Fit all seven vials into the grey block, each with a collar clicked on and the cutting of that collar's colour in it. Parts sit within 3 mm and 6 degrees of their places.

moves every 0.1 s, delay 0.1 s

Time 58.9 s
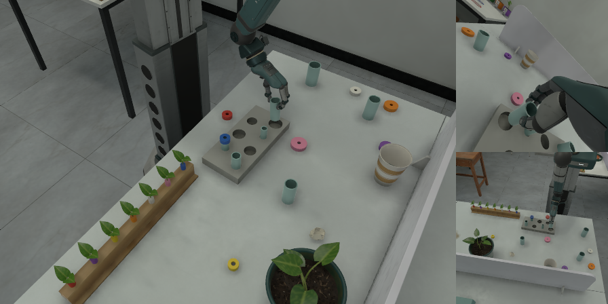C550 R539702473508599492567488427027t516526624i524568625m506568625e539572470

R459508511499509499500
R472511508499506500500
R484512504500504500500
hold
R498503500
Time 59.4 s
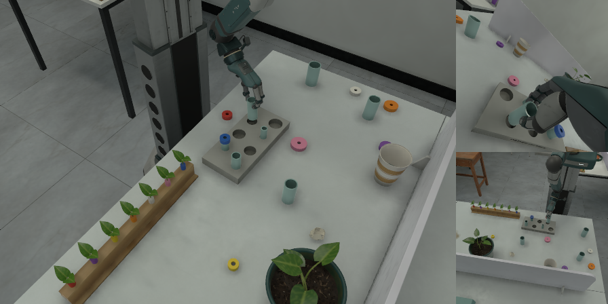C550 R524707478508599490557487419027t516526624i524568625m506568625e529585464

hold
hold
R501502498
R501505498
R500506498
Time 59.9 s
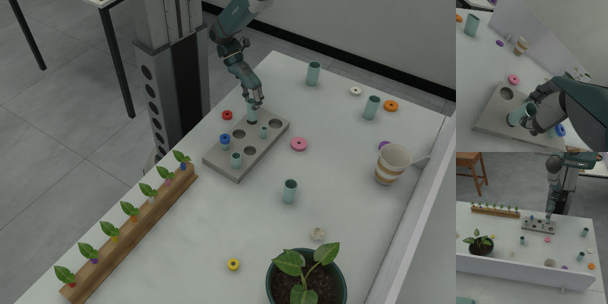C550 R524708477508599490557487419027t516526624i524568625m506568625e529586464

R500506500
R499504501
R499503501501500501500
R501502498504500503500
R503503496506500505500
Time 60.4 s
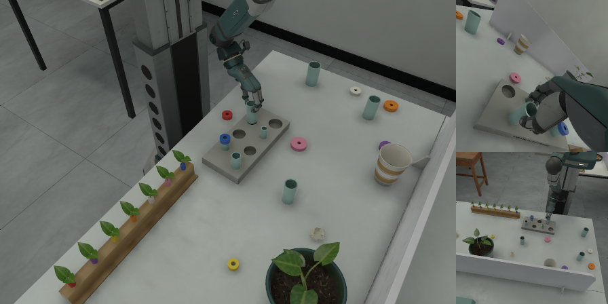C550 R524710478507599491557489419027t516526624i524568625m506568625e529588464

R504506495507500505500
R503508495505500504500
R502510497503500502500
R501510499502500501500
R500506500
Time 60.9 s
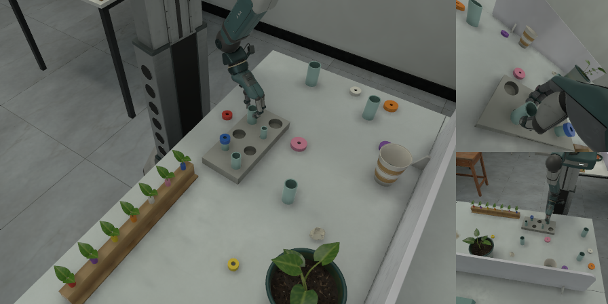C550 R525715476500600500558500418027t516526624i524568625m506568625e529584463

hold
Rt499510498i500494499m500494498
hold
Rt500508498i500495499m500496498
Rt501503500i499499500m500499500
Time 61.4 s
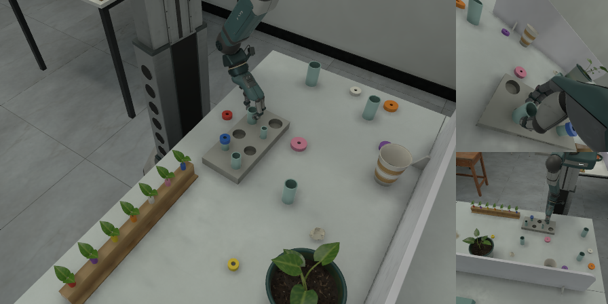C550 R525715476500600500558500418027t515525624i524567626m506568625e529584463

Rt501499500i499502500m500501500
Rt501497500i499504500m500503500
Rt500496500i500505500m500505500
hold
Ri500503500
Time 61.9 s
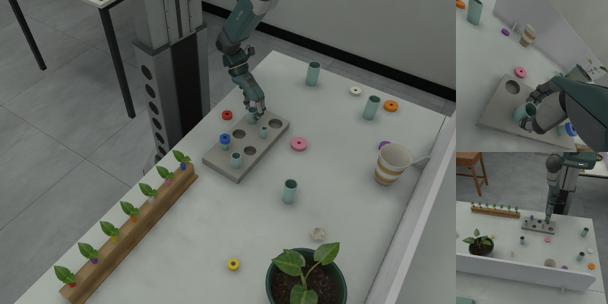C550 R525715476500600500558500418035t515522625i524572626m506572625e529584463

hold
Rt500499500
hold
R500499500
R500492500
R501485500
R504485502500498500500
R510488504500495500500t500495500i500505500m500505500
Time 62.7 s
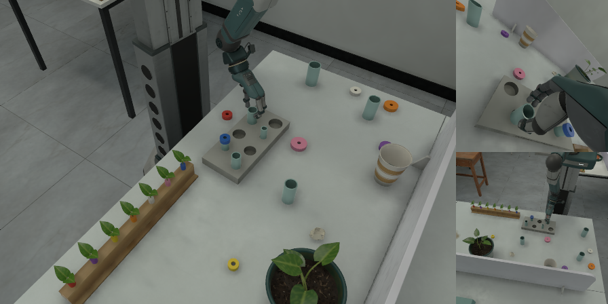C550 R525712476500600500558500418039t515520625i523574626m506574625e529581463

R522493510500491500500t500493500i500507500m500507500
R534498515500486500500t500493500
R543502519500483500500
R549505522500482500500
R552506523500482499500
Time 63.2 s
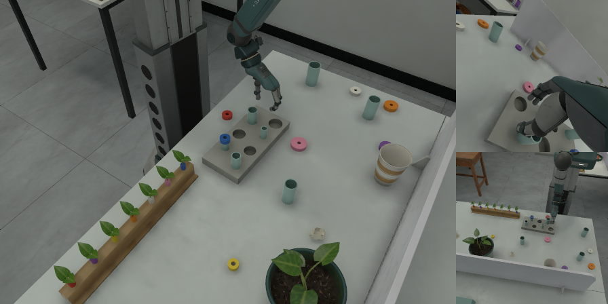C550 R538709481500600500572500431052t515513625i523580626m506580626e542576473

R553507524500483499500
R552507524501485500500
R552507524501486500500
R552507524500487499500
R552507525500488499500
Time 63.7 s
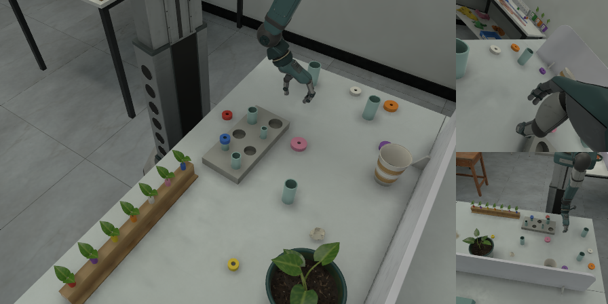C550 R566713493499600500590500455053t515513625i523581626m506581626e557574493

R552507525500489500500
R552507524500490500500
R551507524500491500500
R551507524500491500500
R551507524500492499500
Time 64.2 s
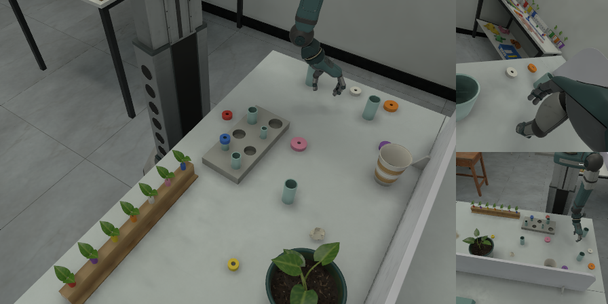C550 R593717505499600500597500474053t515513625i523581626m506581626e563576510

R550508524500493499500
R547509522500494499500
R542509519500495500500
R531508514500497500500
R519507509500498499500
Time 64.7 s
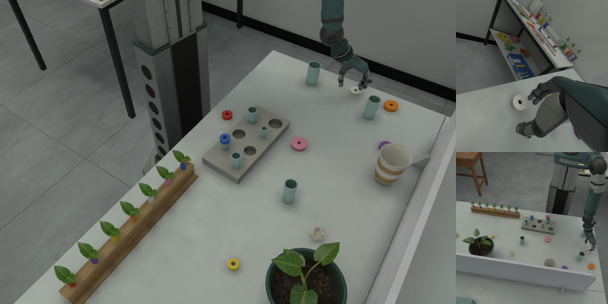C550 R619722517499600500599501487053t515513625i523581626m506581626e563585520

R508505505
R502502502
hold
hold
R500503499
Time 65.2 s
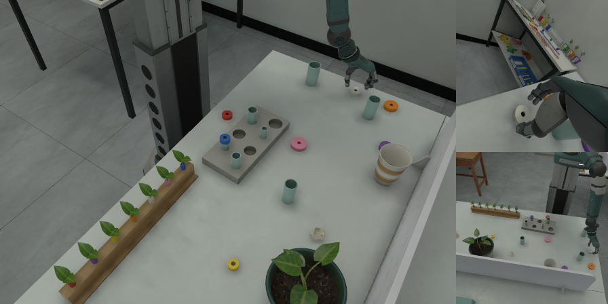C550 R624724520500600500599500489053t515513625i523581626m506581626e563589522

R501507498
R500511499
R499512500
R500511500
R500510500
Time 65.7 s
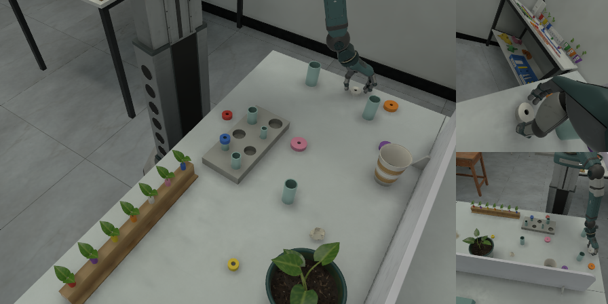C550 R624729519500600500599500489053t515513625i523581626m506581626e561594522

hold
R499502500
hold
Rt500507500i500495500m500495500
hold
Ri500495500m500495500
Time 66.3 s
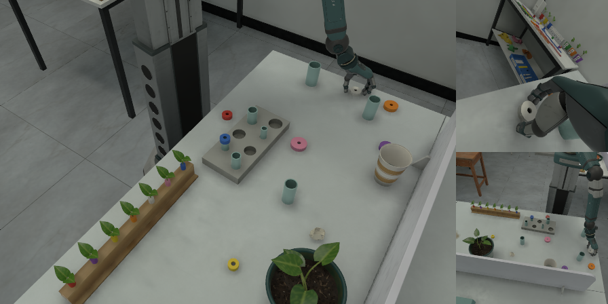C550 R624731519500600500599500489048t515515625i523579626m506579625e560597523

Rt500505500i500494500m500495500
Rt500505500i500494500m500495500
Ri500494500m500495500
Rt500500499i500499500m500495500
Rt500503499i500498499m500499499
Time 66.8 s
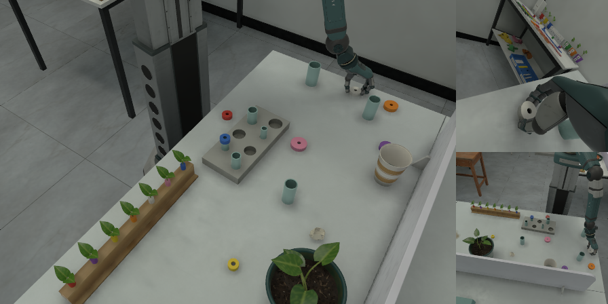C550 R624731519500600500599500489037t515520625i524572626m506572626e560597523

Rt501507499i500496499m500498499
Rt501511499i500495499m500498499
R500499500
R499494499m500497499
R496488498500501500500t500508498
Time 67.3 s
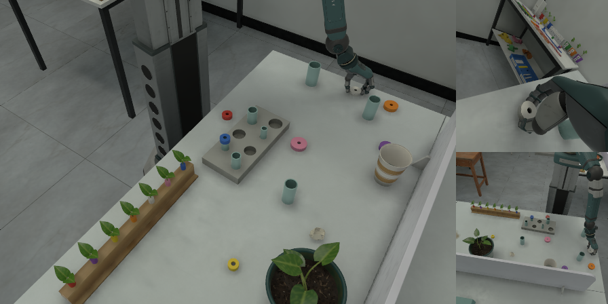C550 R624730519500600500599500489035t515521625i524571626m506572625e560597523

R486486494500502500500m500496499
R475485489500503500500
R464485484500504500500
R456486481500505499500
R452488479500507498500
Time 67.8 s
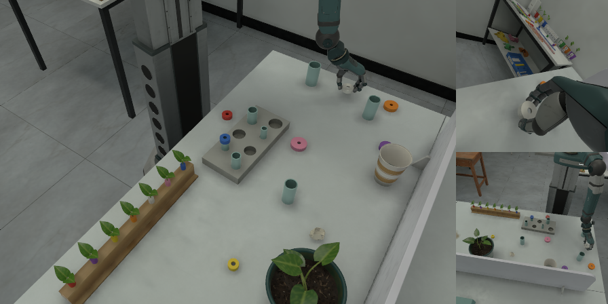C550 R612723514501600500599499484035t515521624i524571626m506571625e563586519

R451489478500507498500
R450489478499507498500
R450490478499508498500
R450490478499509498500
R451490478499510498500
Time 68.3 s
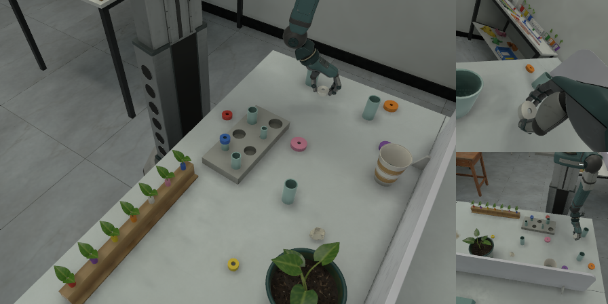C550 R586717503505600498595494470035t515521624i524571626m506571625e562578508

R451490478499511498500
R451490478499511498500
R450490478498512498500
R450490478498513498500
R450490478499515498500t502508499i499495499
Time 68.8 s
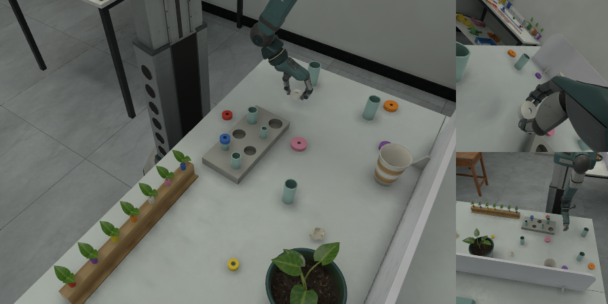C550 R560711492509599495587489452035t515521624i524571626m506571625e556578492

R451490478499516498500
R451490478498517498500
R452491479498517499500
R456494481499516500500
R462496484499515500500
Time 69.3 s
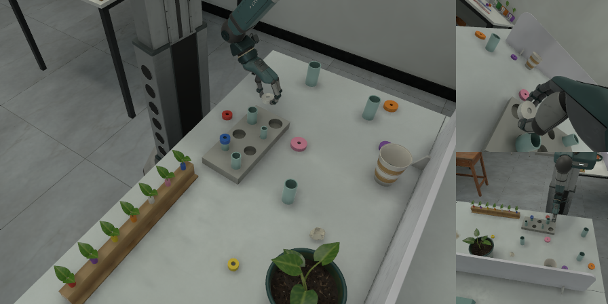C550 R535706481510599490568486428035t516521624i524571625m506571625e541582473

R473499488499511500500
R483502492500507500500
R491503496
R496501498500501501500
R499500499
